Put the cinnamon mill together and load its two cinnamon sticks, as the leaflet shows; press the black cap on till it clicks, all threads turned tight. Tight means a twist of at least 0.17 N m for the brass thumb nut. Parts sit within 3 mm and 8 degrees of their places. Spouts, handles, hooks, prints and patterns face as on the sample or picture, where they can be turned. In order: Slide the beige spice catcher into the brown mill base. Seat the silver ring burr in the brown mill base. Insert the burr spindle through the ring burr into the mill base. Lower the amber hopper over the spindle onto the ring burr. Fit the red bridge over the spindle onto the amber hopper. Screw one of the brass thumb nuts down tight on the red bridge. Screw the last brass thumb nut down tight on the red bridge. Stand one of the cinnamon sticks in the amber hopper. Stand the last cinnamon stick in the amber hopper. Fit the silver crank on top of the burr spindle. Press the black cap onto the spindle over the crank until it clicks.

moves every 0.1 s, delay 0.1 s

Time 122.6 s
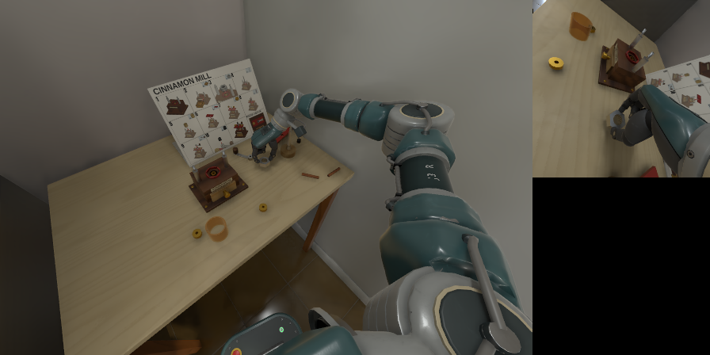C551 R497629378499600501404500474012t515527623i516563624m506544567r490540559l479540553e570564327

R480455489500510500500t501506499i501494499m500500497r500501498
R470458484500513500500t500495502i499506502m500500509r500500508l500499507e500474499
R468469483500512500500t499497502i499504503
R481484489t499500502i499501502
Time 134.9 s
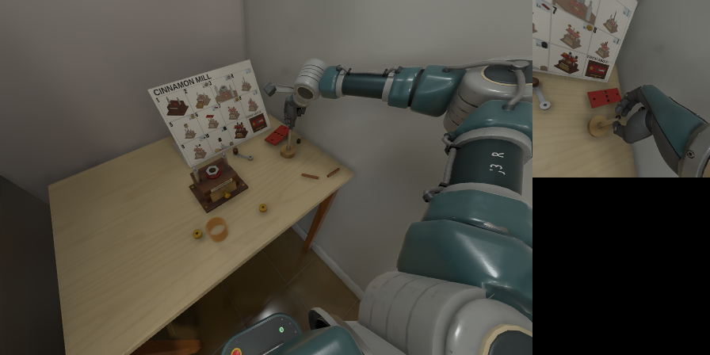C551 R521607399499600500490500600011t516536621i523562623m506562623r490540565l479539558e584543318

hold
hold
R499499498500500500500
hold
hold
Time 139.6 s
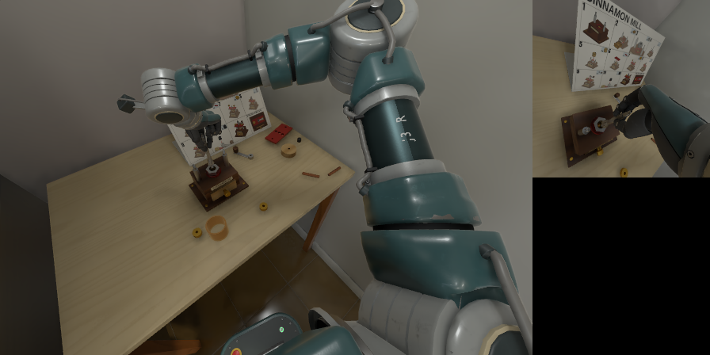C551 R456597356501600499510501599000t515539624i524555625m506553624r490543556l478542551e534528329

hold
R500500498501500501500
R500502497503500502500
R500505496504500502500
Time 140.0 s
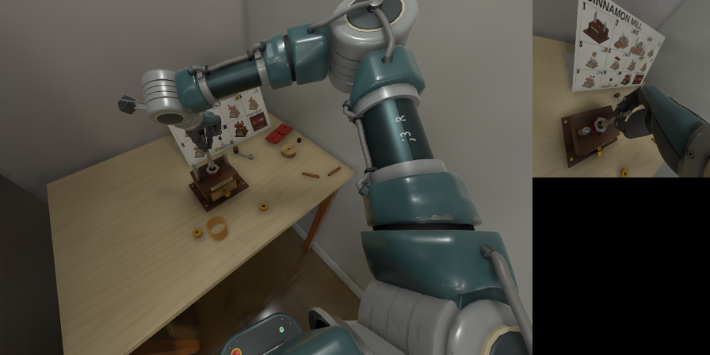C551 R456597356500600499510501599000t515539624i524555625m506553624r490543556l478542551e534528329

R500508497503500502500
R500507498
R500505499
R500503498
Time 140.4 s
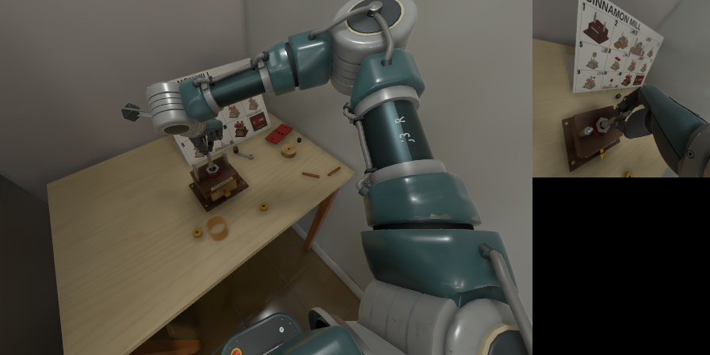C551 R456600356497600503510497599000t515539624i524555625m506553624r490543556l478542551e535530329

hold
hold
R499500499
hold
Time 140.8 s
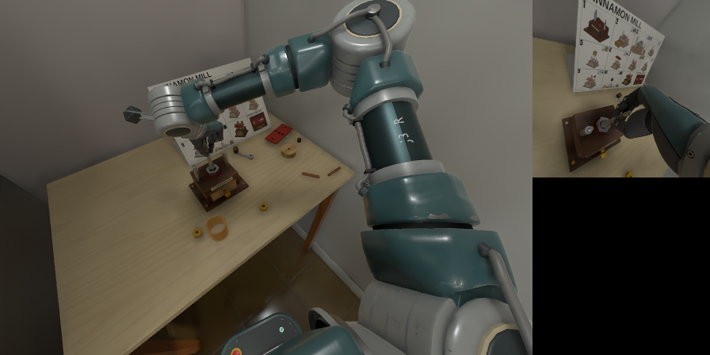C551 R456601356497600503510498599000t515539624i524555625m506553624r490543556l478542551e535530329

hold
R499499499501500500500
Rt500511496i498491496m500497499
R500499498
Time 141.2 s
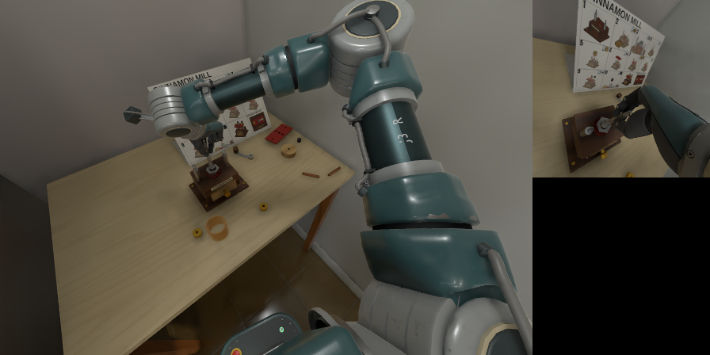C551 R456601356497600503510497599000t515539624i524555625m506553625r490543556l478542551e535530330

hold
hold
Rt502512496i498493498m500494497
hold
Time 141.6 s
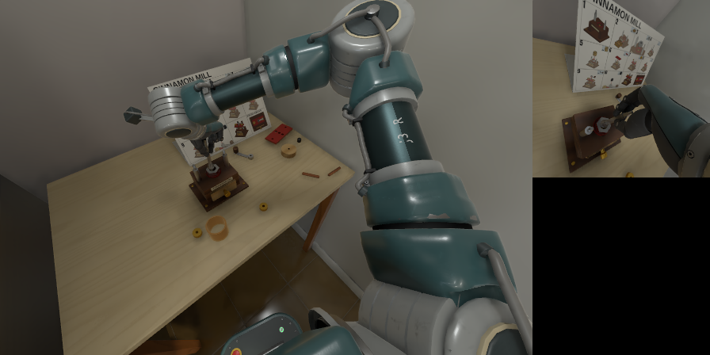C551 R456601356497600503510497599000t514539624i524554625m506553625r490543556l478542551e535530329

R500500498
R500502498
R500504498
R499505499
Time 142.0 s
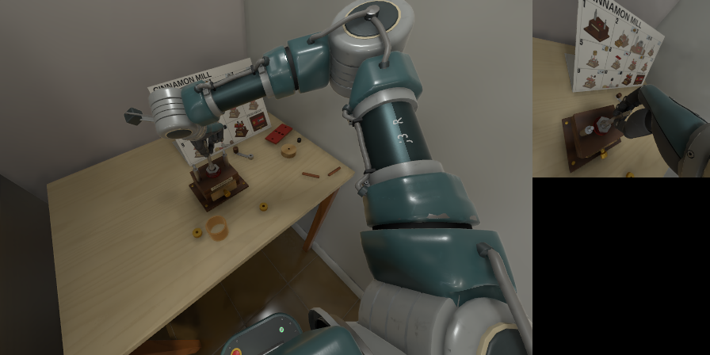C551 R456602356497600503510497599000t515539624i524555626m506553625r490543556l478542551e535531330

R499504499
R499503498
hold
hold
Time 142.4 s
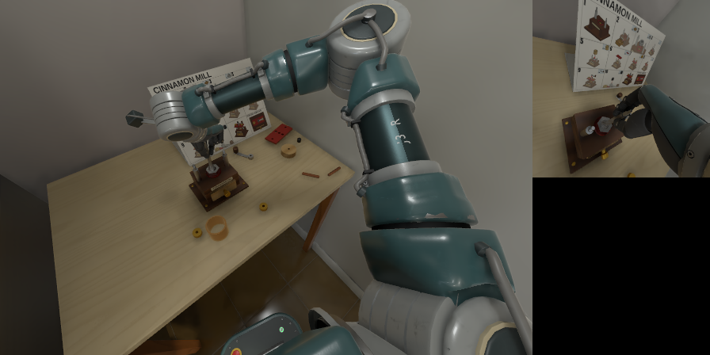C551 R456603356497600504510497599000t515539624i524555626m506552625r490543556l478542551e534531330

hold
R500500499
R500498498t500512496i498492497m499496498
R500496498
R499495498
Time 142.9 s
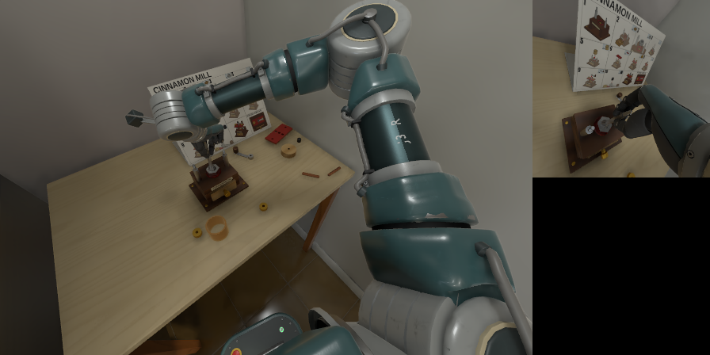C551 R456603356497600503510497599000t515539624i524555626m506552625r490543556l478542551e535531330

R499495499
Rt502512496m500495498
R500497499
hold
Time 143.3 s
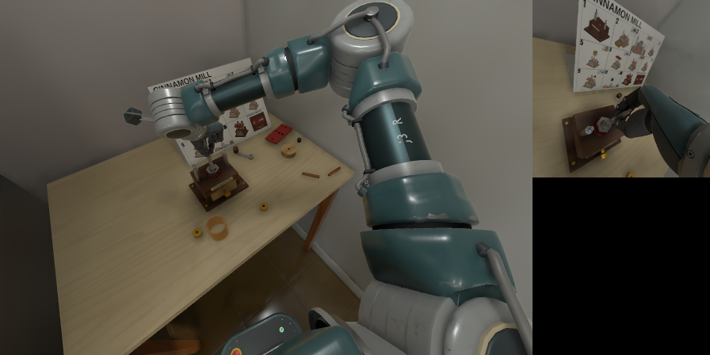C551 R456602356497600503510497599000t515540624i524555626m506551624r490543556l478542551e535531330

hold
hold
hold
R498500499
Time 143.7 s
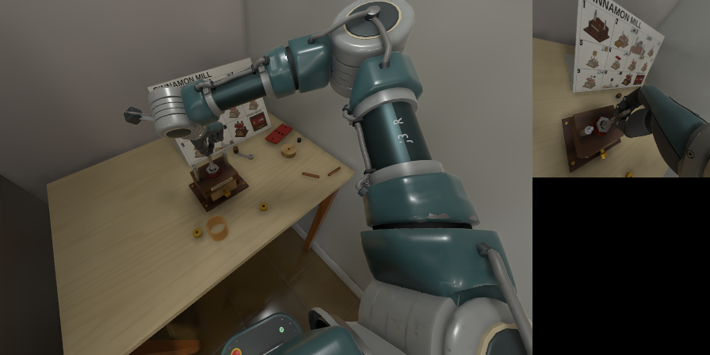C551 R456601356497600503510497599000t515540623i525556626m506550624r490543556l478542551e535530330

R497500500
hold
hold
R499500499
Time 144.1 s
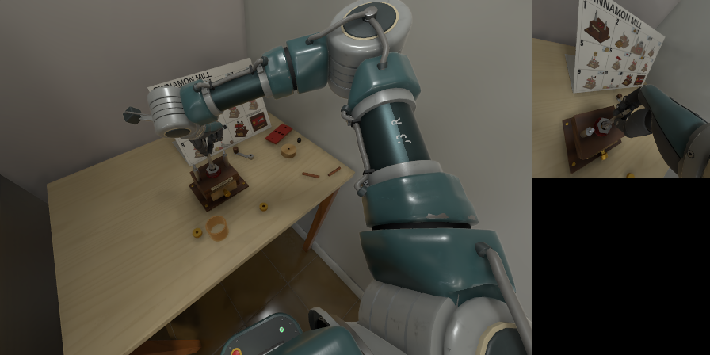C551 R456602356497600503510497599000t515540623i525556626m506550624r490543556l478542551e534531330

R500502499
R500504498
R500505498
R499504498
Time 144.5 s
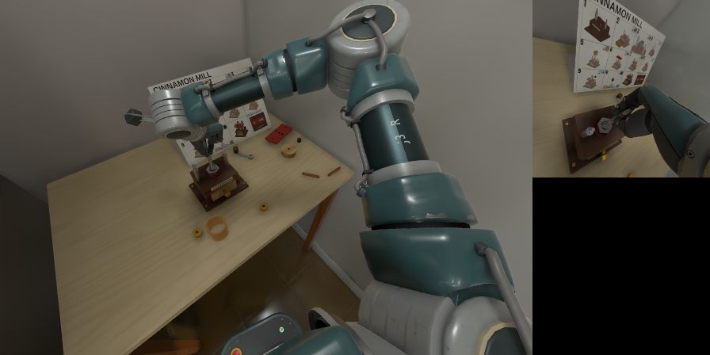C551 R456603356497600503510497599000t515540623i525556626m506550624r490543556l478542551e534532330

R499503499e498501500
Re499499499
hold
hold
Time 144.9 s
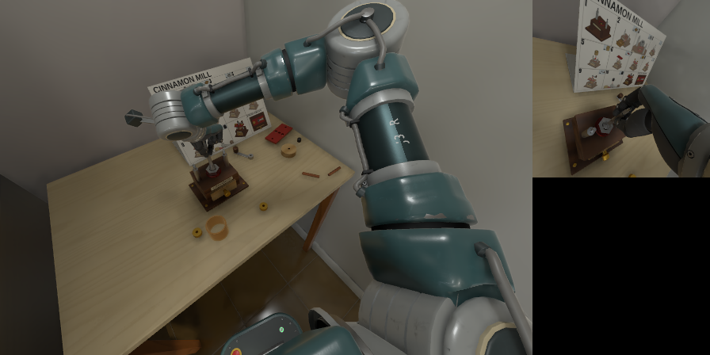C551 R455603357497600504510497599000t515541623i525556626m506549623r490543556l478542551e534531330

hold
R500499498
R500497498
R500496498
R500495499
R500495499
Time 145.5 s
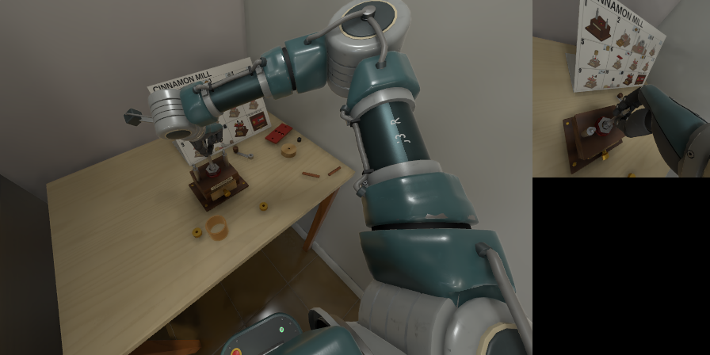C551 R456602356497600503510497599000t515541623i525556626m506549623r490543556l478542551e534530329

hold
hold
R499499498
hold
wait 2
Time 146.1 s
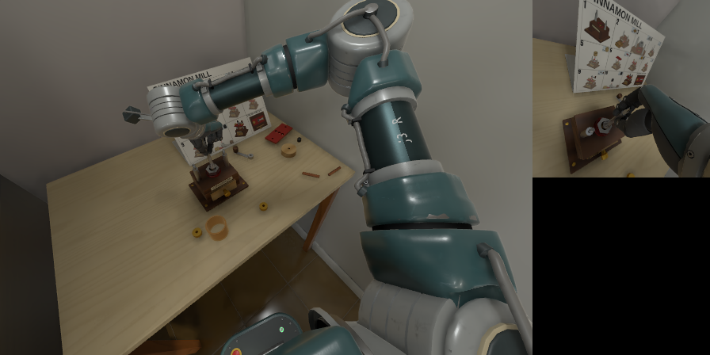C551 R456601356497600503510497599000t515541623i525556626m506549623r490543556l478542551e534530329

R501499500
R501499502
R501499502
R500500500
R500501499
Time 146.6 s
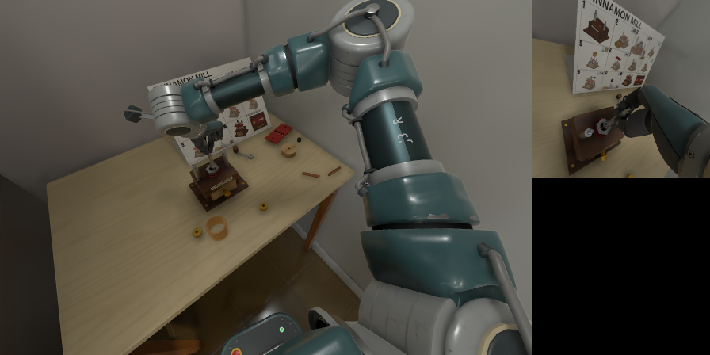C551 R456601357497600503510497599000t515541623i525556626m506549623r490543556l478542551e535530329

hold
R500503498
R499504498
R499504499
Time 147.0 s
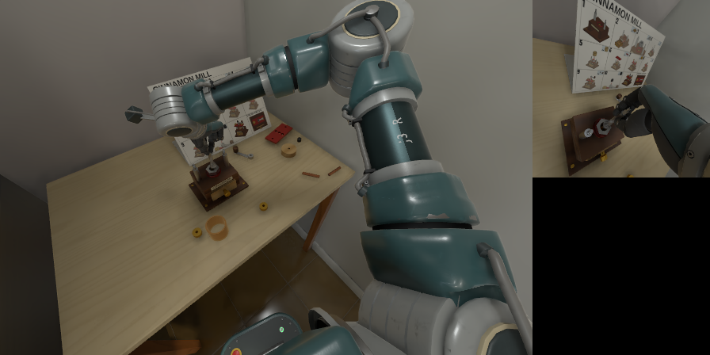C551 R456602357497600503510497599000t515541623i525556626m506549623r490543556l478542551e535530330

hold
R500503499
hold
hold
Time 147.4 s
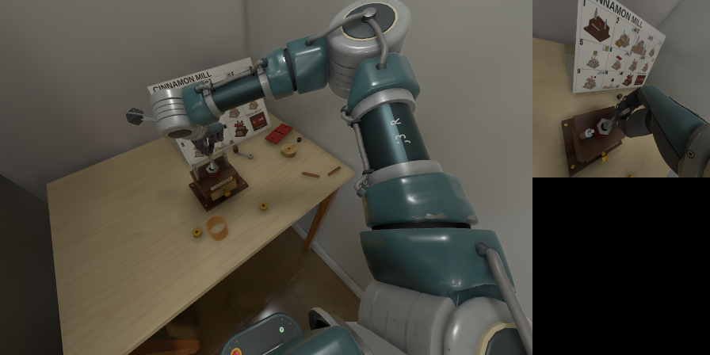C551 R456603358497600504510497599000t515541623i525556626m505549623r490543556l478542551e534531330

R500500498
R500498498
R500496498
R500495498
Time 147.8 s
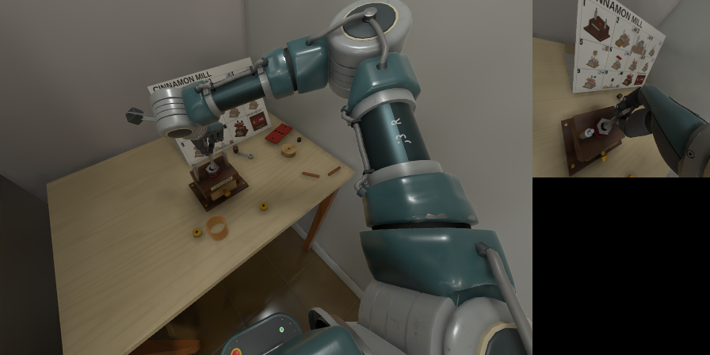C551 R456602357497600503510497599000t515541623i525556626m505549623r490543556l478542551e535531330

R499495498
R499496499
hold
hold
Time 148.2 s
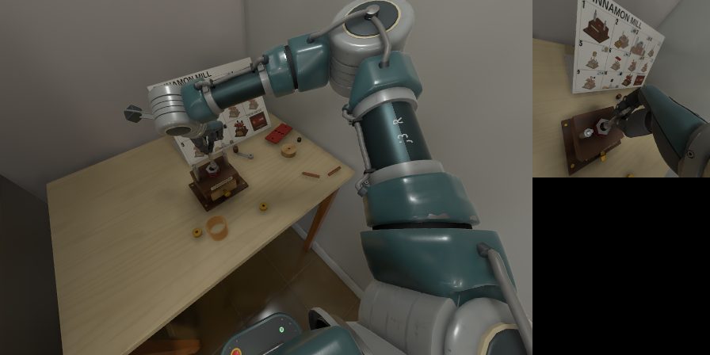C551 R456601357497600503510497599000t515541623i525556626m505549623r490543556l478542551e535530329

hold
R500499498
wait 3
R500499501
R500499503
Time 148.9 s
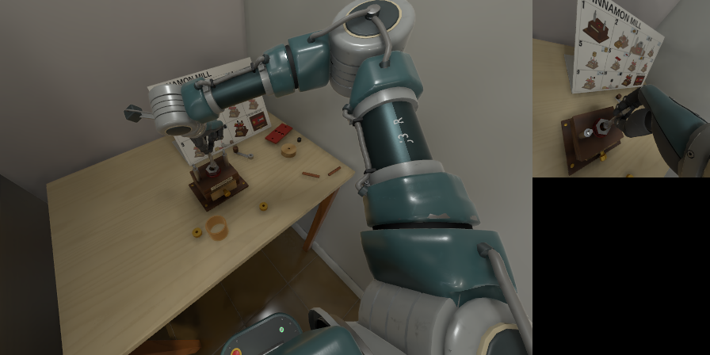C551 R456601357497600503510497599000t515541623i525556626m505549623r490543556l478542551e535530329

R500500503
hold
R500501499
R500501498
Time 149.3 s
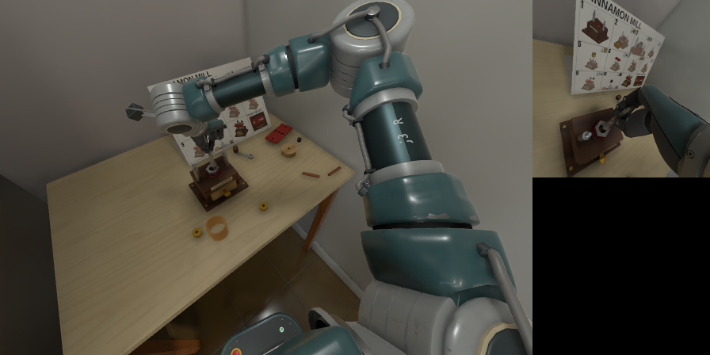C551 R456601359497600503510497599000t515541623i525556626m505549623r490543556l478542551e535531330

R500503498
R500504498
R500504498
R500503499
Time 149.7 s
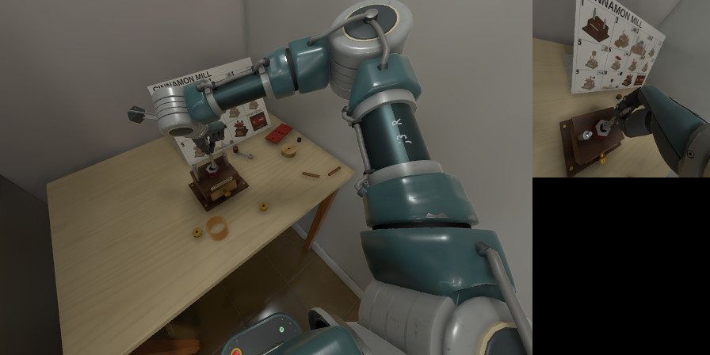C551 R456603358497600504510497599000t515541623i525556626m505549623r490543556l478542551e535531330

hold
hold
R499500498
R499498498
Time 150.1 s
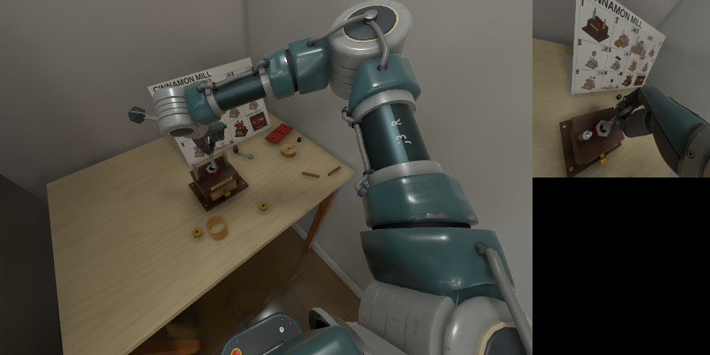C551 R456603359497600504510497599000t515541623i525556626m505549623r490543556l478542551e535532330

R500496498e500496499
R500495499e500496499
R500495498e500497499
hold
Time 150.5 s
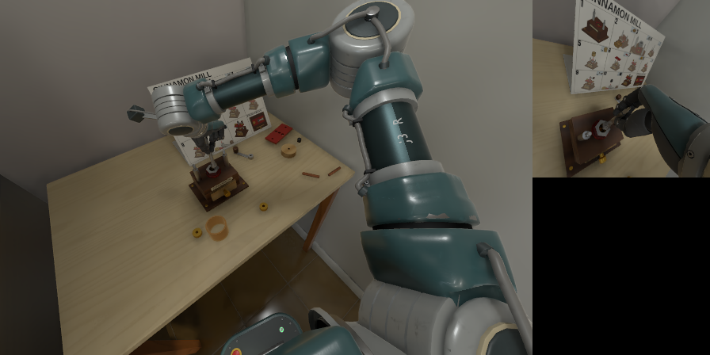C551 R456602358497600503510497599000t515541623i525556626m505549623r490543556l478542551e535530330

R499498499
R499498499
hold
hold
